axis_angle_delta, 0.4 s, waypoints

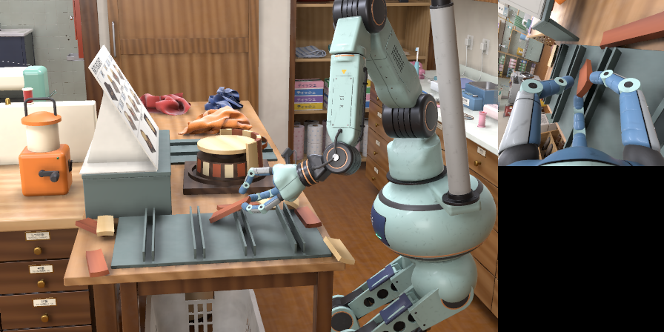R 409 235 79, 84 -28 -47, -46 8 -88, 32, tips 0 -20 143, 24 10 145, -24 9 145. Base. Camera 463 1737 633, -4 -95 -30, -100 4 0

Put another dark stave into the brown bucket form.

position: 3.4 -1.3 3.6; rotation: 0.33 0.95 0.00 27.8; gripper: 1.7; thumb: 0.0 -0.1 0.0; index: -1.1 -0.2 -0.4; middle: 1.1 -0.2 -0.4
base: 0.0 0.0 0.0
